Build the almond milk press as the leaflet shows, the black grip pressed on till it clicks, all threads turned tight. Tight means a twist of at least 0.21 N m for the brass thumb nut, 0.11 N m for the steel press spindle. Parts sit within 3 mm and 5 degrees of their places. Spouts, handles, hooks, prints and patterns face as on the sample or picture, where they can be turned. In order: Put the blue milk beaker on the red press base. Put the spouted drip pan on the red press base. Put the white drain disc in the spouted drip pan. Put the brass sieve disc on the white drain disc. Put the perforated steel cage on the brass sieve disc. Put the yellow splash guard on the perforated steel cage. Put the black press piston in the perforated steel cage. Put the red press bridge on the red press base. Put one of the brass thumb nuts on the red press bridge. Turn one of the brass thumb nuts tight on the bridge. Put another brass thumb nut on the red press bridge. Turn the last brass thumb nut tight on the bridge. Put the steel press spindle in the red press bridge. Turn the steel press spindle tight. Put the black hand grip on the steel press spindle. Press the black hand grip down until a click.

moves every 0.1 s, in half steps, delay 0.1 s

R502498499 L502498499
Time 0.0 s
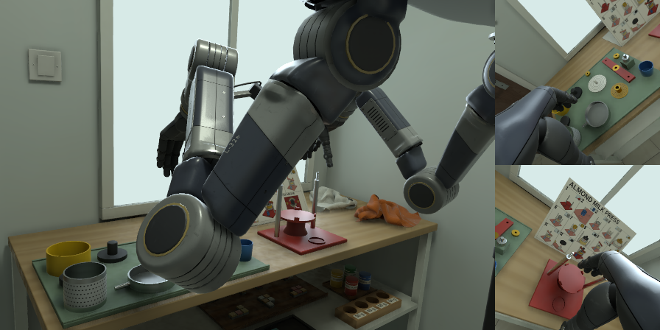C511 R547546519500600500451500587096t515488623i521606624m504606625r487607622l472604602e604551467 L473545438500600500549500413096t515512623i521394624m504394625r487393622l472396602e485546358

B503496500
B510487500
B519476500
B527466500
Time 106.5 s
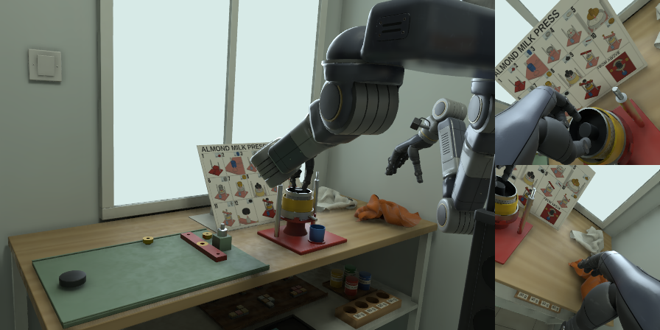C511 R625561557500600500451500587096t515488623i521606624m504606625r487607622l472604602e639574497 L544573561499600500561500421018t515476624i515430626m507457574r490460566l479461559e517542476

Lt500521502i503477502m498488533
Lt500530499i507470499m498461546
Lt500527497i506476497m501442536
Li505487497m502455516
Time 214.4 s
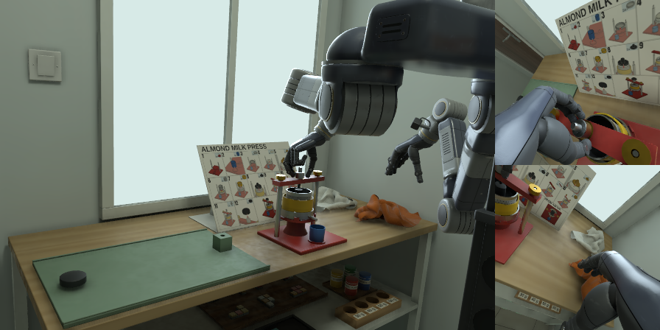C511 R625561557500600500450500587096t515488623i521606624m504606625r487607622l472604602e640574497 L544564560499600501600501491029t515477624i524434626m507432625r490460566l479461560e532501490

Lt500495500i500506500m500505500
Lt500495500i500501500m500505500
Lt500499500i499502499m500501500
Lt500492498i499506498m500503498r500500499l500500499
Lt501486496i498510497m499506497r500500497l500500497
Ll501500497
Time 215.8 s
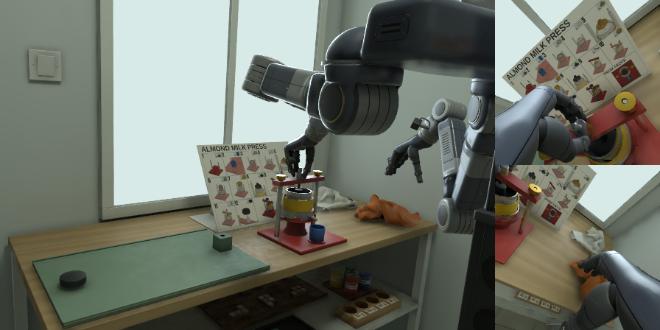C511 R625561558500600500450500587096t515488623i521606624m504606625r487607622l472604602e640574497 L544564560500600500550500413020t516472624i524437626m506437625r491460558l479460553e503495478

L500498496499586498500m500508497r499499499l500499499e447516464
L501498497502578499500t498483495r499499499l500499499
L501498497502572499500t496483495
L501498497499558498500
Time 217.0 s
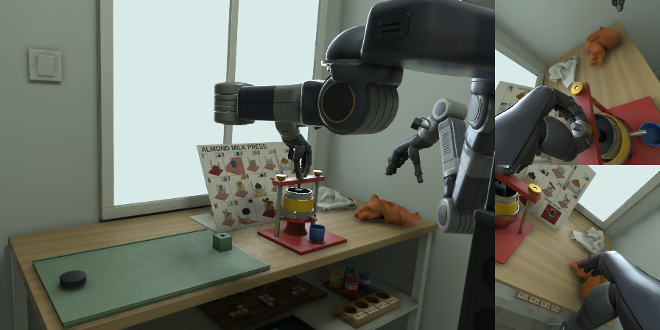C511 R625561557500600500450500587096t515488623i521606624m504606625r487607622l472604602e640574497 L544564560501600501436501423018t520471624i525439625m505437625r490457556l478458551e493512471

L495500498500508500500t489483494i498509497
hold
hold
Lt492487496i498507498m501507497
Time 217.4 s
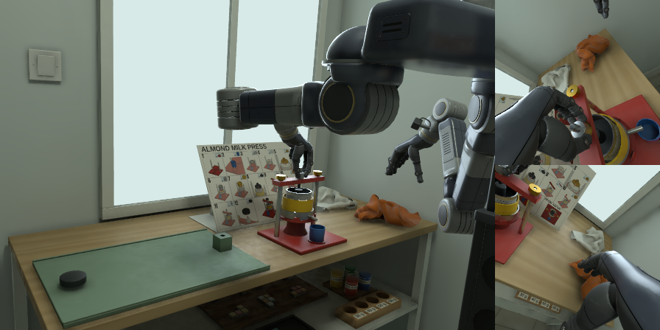C511 R625561557500600500450500587096t515488623i521606624m504606625r487607622l472604602e640574497 L544564560501600501431501427019t519472624i525439626m506437625r490457556l478458551e494512471

Lt497496499i499503499m500502499
Lt500501500i500499500m500499500
L497500497t500502500i500498500m500498500
Lt500503500i500498500m500497500
Lt500504500i500497500m500496500
Lt498505500i499492499m500494500r500502504l500502503
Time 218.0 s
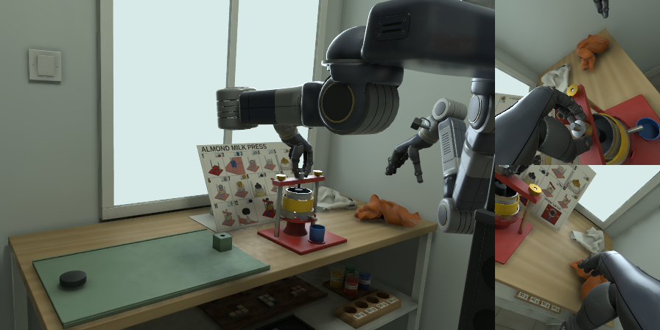C511 R625561557500600500450500587096t515488623i521606624m504606625r487607622l472604602e640574497 L544564560501600500431501427025t519474624i525435626m505434625r490457556l478458551e494512472

Lt497502500i499492499m501496500r500501504l500501503
Li499496500r500502507l501502506
Lt498500500l500501503
L501498497500494500500i500502500r500500504l501502503
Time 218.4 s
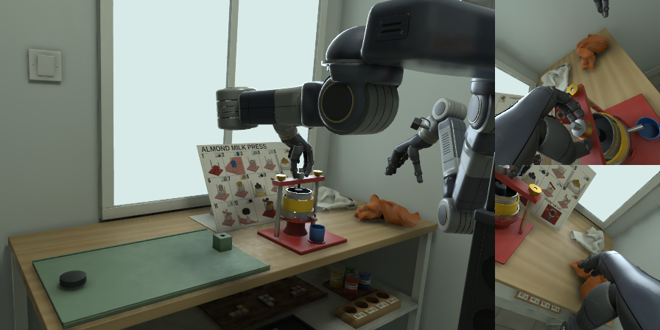C511 R625561557500600500450500587096t515488623i521606624m504606625r487607622l472604602e640574497 L544564560501600500431501427034t516477624i524428625m506429625r490459562l478460555e494512472

L499498498500474500500t499500500i500501500r500500502l501501503e490476493
L498498496500452500500r500500502
L498498496500440500500
L499496498500442500500r500500501
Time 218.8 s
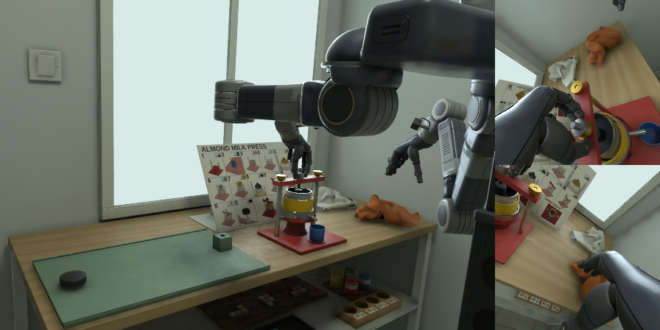C511 R625561557500600500450500587096t515488623i521606624m504606625r487607622l472604602e640575498 L544564560501600500451500413034t515477624i524429626m506429625r490460565l479461559e492505470

L501498497500464500500l500500501
hold
hold
L499498498
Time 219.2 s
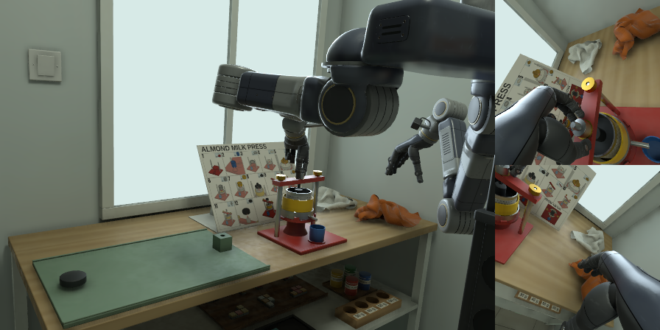C511 R625561557500600500450500587096t515488623i521606624m504606625r487607622l472604602e640574498 L544564560500600500472500404034t515477624i524429626m506429625r490460566l479461560e492501470

Lt500496500i500505500m500505500
Lt500495500i500506500
Li500506500m500505500
Lt500496500i500506500m500505500
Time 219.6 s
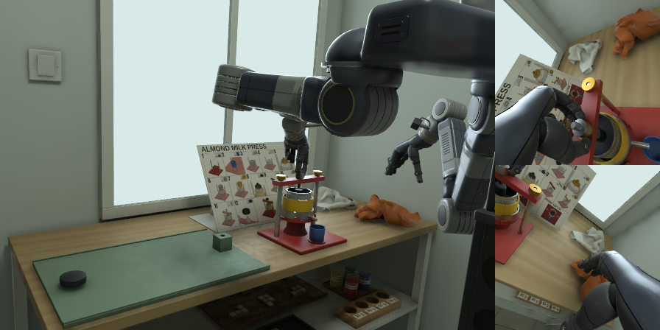C511 R625561557500600500450500587096t515488623i521606624m504606625r487607622l472604602e640574498 L544564560500600500471500404025t515474624i524433626m506433625r490460566l479461560e492501471

Lt500496500i500501500m500505500
Lt500497499i499504499m500502499
Lt501488496i499508497m500505497r500500498l500499498
Lt501483495i498510497m499508496r500500497l501500497
L500498496500502500500r500500497l501500497
L500498496500512500500i498510497r500500497l501499497
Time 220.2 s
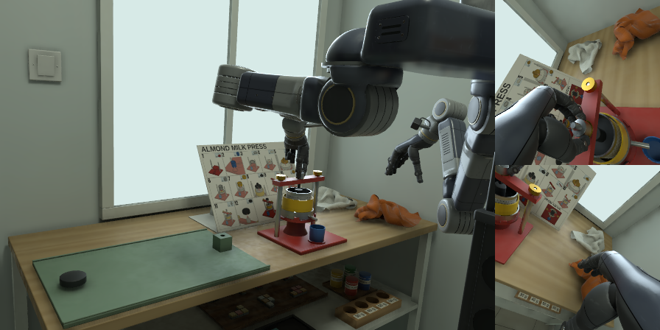C511 R625561557500600500450500587096t515488623i521606624m504606625r487607622l472604602e640574498 L544564560500600500471500404021t515471624i524436626m506436625r490460563l479461557e492502471

L499498498502524499500m500508497r500500497l501500497
L499498498502530499500r500500497l500500498
L501498497500532500500t500483495i499511497r500500497l500500498
L501498497500532500500t499480494i499512496m500508497l500500498e508522508
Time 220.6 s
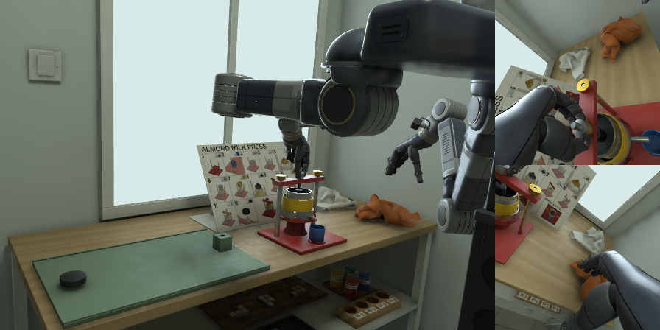C511 R625561557500600500450500587096t515488623i521606624m504606625r487607622l472604602e640574498 L543564561500600500452500412020t518471624i523435626m506437625r490460560l479461554e492507470

L502498495500532500500t498478493i498514496m500508497r500499497l500499498
L502498495500532500500t496477492m500508496
L502498495500530500500t495478492i498515495l500499499
L502498495500518500500t494479492r499499499l500499499
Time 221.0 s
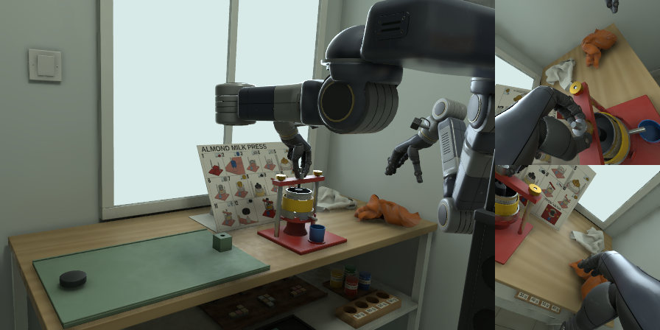C511 R625561558500600500450500587096t515488623i521606624m504606625r487607622l472604602e640574497 L543564561501600500434500425019t521470624i524435626m505438625r490459557l479460552e493511471

L503498497500508500500
Lt491479492r499499499l500499499
hold
L502498495t494484495i499511497m501506498
Lt497495498i500504499m500502499
Lt500501500i500499500m500499500l500501500
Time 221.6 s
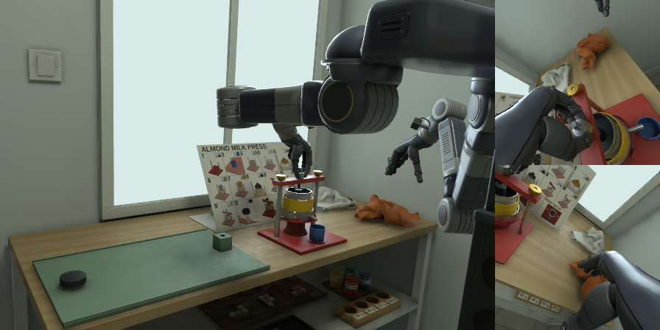C511 R625561557500600500450500587096t515488623i521606624m504606625r487607622l472604602e640574497 L543564561501600500431500427019t521471624i525435626m505438625r490458556l478458551e494512472

Lt500502500i499498500m500498500
Lt500503500i499496500m500497500
Lt500504500i500495500m500497500
Lt497511500i500489500m501487500r501502503l501501503
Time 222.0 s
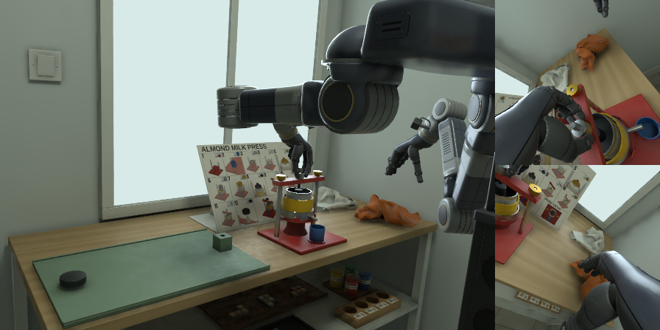C511 R625561557500600500450500587096t515488623i521606624m504606625r487607622l472604602e640574497 L544564560501600500431500428027t521474624i524431626m505434625r489458556l478459551e494512472

L499498498t496519500i500482499m501479500r501502506
Lt496521500i500481499m501478500r500501505l501501506
Lt497514500r500500503
Lt498507500i500494500r500500502l500500502
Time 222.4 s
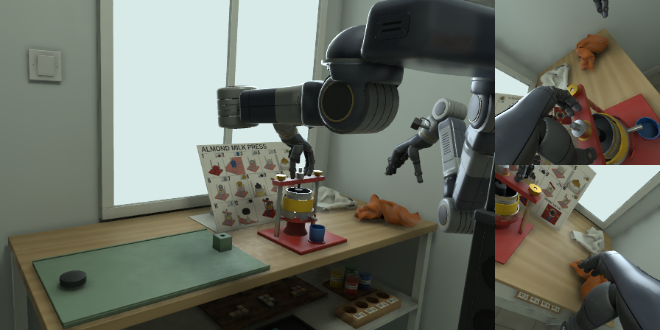C511 R625561557500600500450500587096t515488623i521606624m504606625r487607622l472604602e640574497 L544564560501600500431500428070t517496624i524410625m506410625r490460562l479461556e494512472

Lr500500502l500500502
Lt499501500r500500502
Lr500500502
Lr500500502l500500501
Lr500500502
Ll501500501
hold
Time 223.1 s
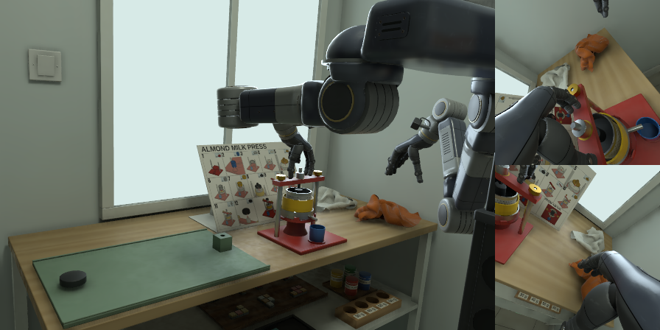C511 R625561557500600500450500587096t515488623i521606624m504606625r487607622l472604602e640574497 L544564560500600500431500428075t515498624i524408625m506409625r490460566l479461559e494512472

L498494496
L498480495500498500500
L492464492e493480494
Re497502503 L481454482500494500500e480470485
L467450471500490500500e468468472
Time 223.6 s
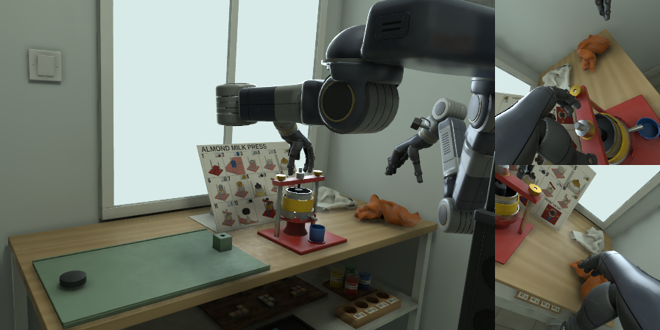C511 R625561558500600500450500587096t515488623i521606624m504606625r487607622l472604602e640574497 L542559560501600500432500427075t515498624i524408625m506409625r490460566l479461559e492507470

L449458459500486500500e457478456
L435472452500484500500e451486443
Re499502503 L425496443500482500500e449492433
L423516438500480500500e449502424
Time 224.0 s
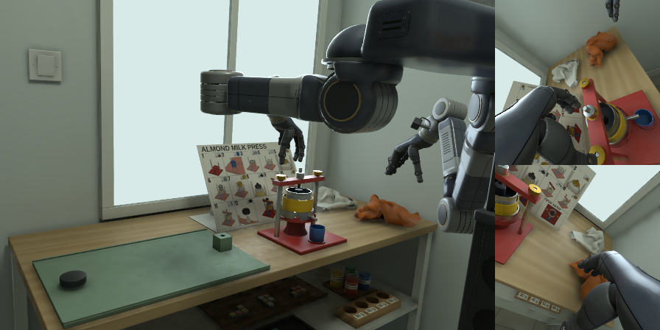C511 R625560557500600500450500587096t515488623i521606624m504606625r487607622l472604602e640574496 L530551550500600500441500419075t515498624i524408625m506409625r490460566l479461559e481503457

Re501502506 L421526439500478500500e457508421
L421530439500478500500e462512423
L423534438499480498500e468512422
L423532438500480500500
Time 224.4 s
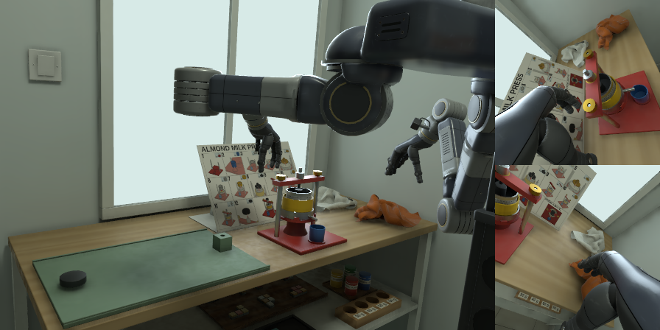C511 R625561557500600500450500587096t515488623i521606624m504606625r487607622l472604602e640574497 L513557537501600501455501411075t515498624i524408625m506409625r490460566l479461559e472505439

L423532438498480501500
L423532438498480501500
L421532439500480500500e491516425
L421530439500480500500e496508430
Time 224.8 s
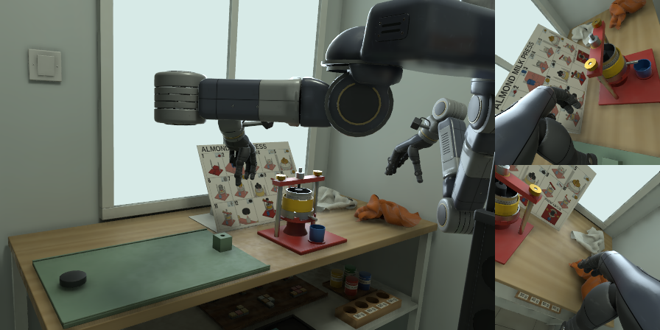C511 R625561557500600500450500587096t515488623i521606624m504606625r487607622l472604602e640574497 L498564525501600500468500405075t515498624i524408625m506409625r490460566l479461559e469508425

L421528439500478500500e500512430
L422528440500478500500e504518435
L423528438498480501500e507514436
L423528438498480501500e509514441
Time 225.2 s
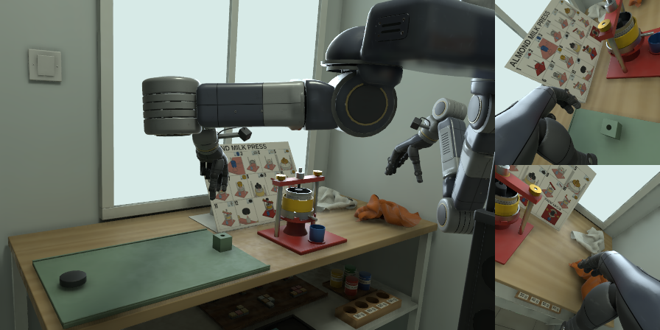C511 R625560557500600500450500587096t515488623i521606624m504606625r487607622l472604602e640574497 L477572510501600500485501401075t515498624i524408625m506409625r490460566l479461559e470512405

L421528439500478500500e512516447
L421528439500478500500e514518448
L421528439500480500500e514516457
L421528439499480503500e514518463
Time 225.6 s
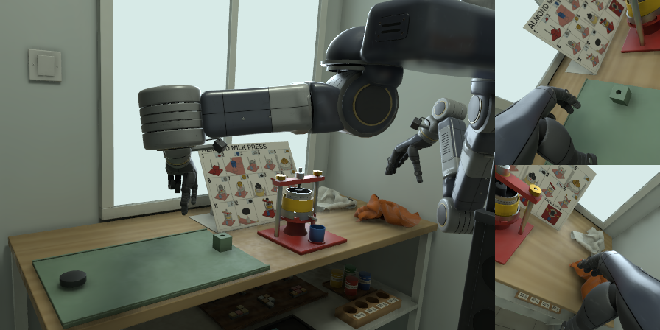C511 R624561557500600500450500587096t515488623i521606624m504606625r487607622l472604602e640574497 L460578496501600501502501400075t515498624i524408625m506409625r490460566l479461559e473516393

L421528439499478503500e514518468
L423528440500478500500e514520472
L423526440500480500500e514520477
L421526439500480500500e514520481
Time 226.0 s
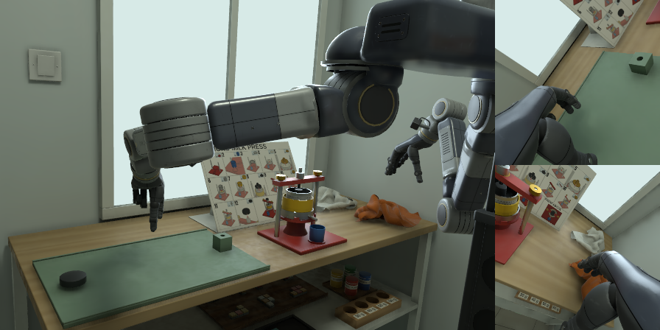C511 R624561557500600500450500587096t515488623i521606624m504606625r487607622l472604602e640574497 L444584484501600500516500401075t515498624i524408625m506409625r490460566l479461559e476519388

L421526439500478500500e511518486
L423528440498478501500e507516495
L423528440499478503500e504518500
L424528441501480502500e504520505
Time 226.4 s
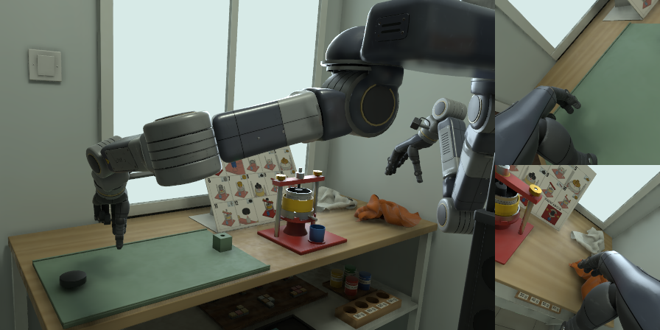C511 R624561557500600500450500587096t515488623i521606624m504606625r487607622l472604602e640574497 L424591469501600500534500406075t515498624i524408625m506409625r490460566l479461559e478525385

L433528446501482502500
L444530457498484501500
L460528469498488501500
L476524480501494502500
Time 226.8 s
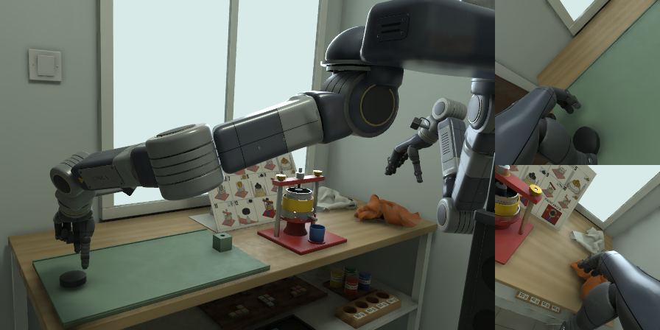C511 R624560557500600500450500587096t515488623i521606624m504606625r487607622l472604602e640574497 L410598458501600500546500411075t515498624i524408625m506409625r490460566l479461559e478529388

L488512488501496502500
hold
hold
hold
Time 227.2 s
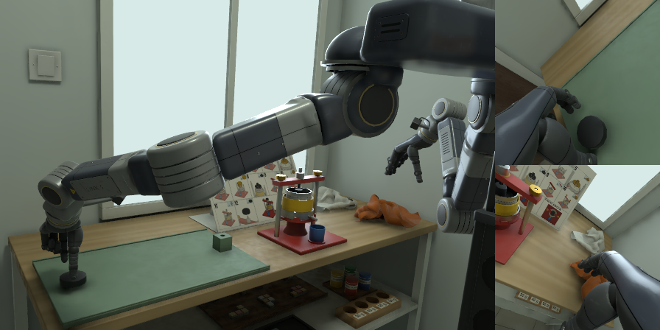C511 R624560557500600500450500587096t515488623i521606624m504606625r487607622l472604602e640574497 L407601456500600501548500412075t515498624i524408625m506409625r490460566l479461559e479531389

hold
hold
L505498502
hold
hold
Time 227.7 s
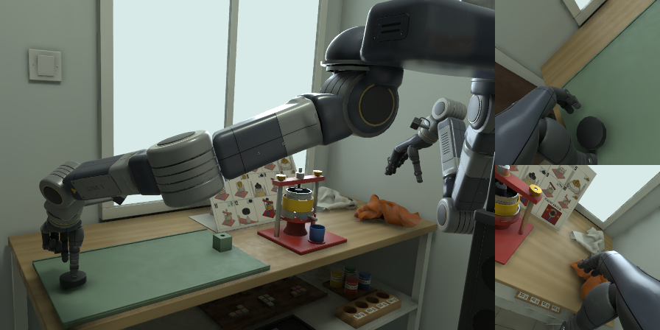C511 R624560557500600500450500587096t515488623i521606624m504606625r487607622l472604602e640574497 L408601457500600501548500412075t515498624i524408625m506409625r490460566l479461559e479531389

hold
L504516500
L504532500
L504534500
L504528498
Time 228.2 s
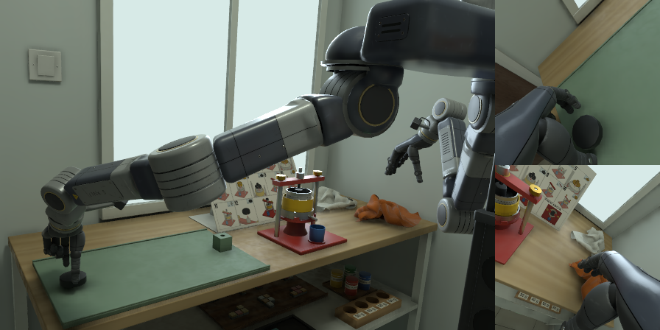C511 R624560557500600500450500587096t515488623i521606624m504606625r487607622l472604602e640574497 L408605457500600501548500412075t515498624i524408625m506409625r490460566l479461559e479533390

L502514499
hold
L502498499
Le496492502
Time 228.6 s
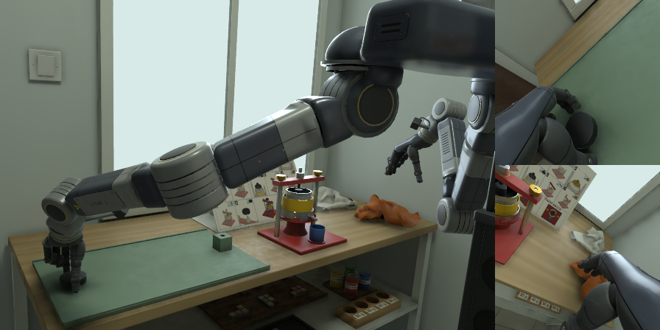C511 R624560557500600500450500587096t515488623i521606624m504606625r487607622l472604602e640574497 L408609457500600501548500412075t515498624i524408625m506409625r490460566l479461559e480535391

hold
hold
Lt500495500i500505500m501504500
Lt500494500i500506500m501505500
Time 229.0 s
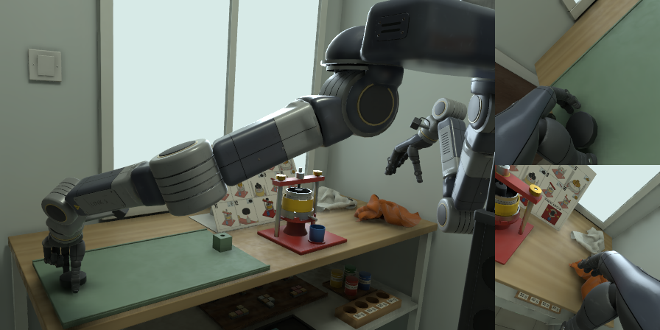C511 R624560557500600500450500587096t515488623i521606624m504606625r487607622l472604602e640574497 L408609457500600501548500412075t515498624i524408625m506409625r490460566l479461559e479534391

Lt500494500i500505500m500505500
Lt500495500i500506500m500505500
Lt500495500i500505500m500505500
Lt500495500i500505500m500505500
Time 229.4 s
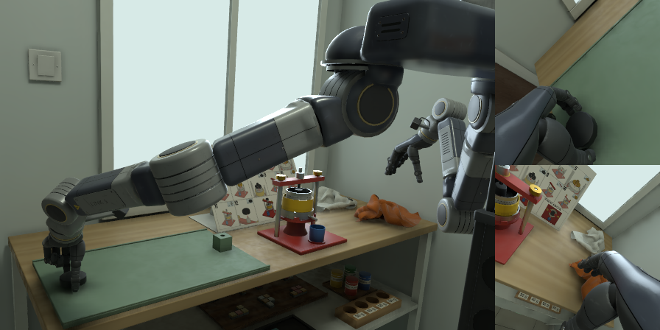C511 R624560557500600500450500587096t515488623i521606624m504606625r487607622l472604602e640574497 L408609457500600501548500412062t515492624i524415625m506415625r490460566l479461559e479534391

Lt499496500i500505500m500505500
Lt499496500i500505500m500505500
Lt500496500i500505500m500505500
Lt500499500i500501500m500500501
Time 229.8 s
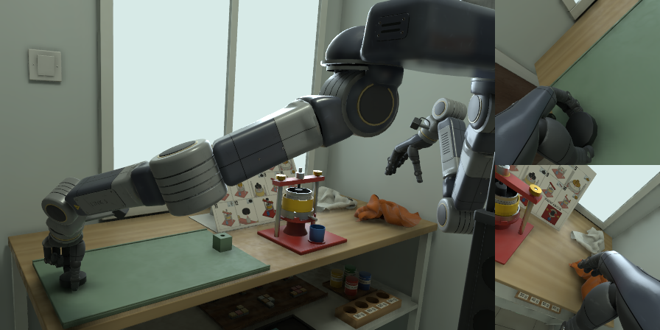C511 R624560557500600500450500587096t515488623i521606624m504606625r487607622l472604602e640574497 L408609457500600501548500412050t515487624i524422625m506421625r490460566l479461559e479534391

Lt501491499i499503499m500502499r500500499l500500499
Lt501483498i499507499m500506498r500500497l500500497
L504496500t502478496i499510498m500510497
L511488506i499510499r500500497l501500497
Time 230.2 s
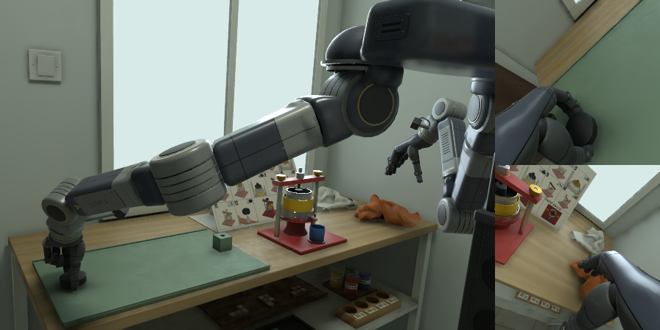C511 R624560557500600500450500587096t515488623i521606624m504606625r487607622l472604602e640574497 L408609457500600501548500412048t515485624i524423625m506422625r490460564l479461557e479534391

L519476514t501479496i499512498m500511497r500500497
L535468524m500511498r500500497l500500498
L549464533r500500497l500500498
L566464546500502500500r500500497l500500498e496466480
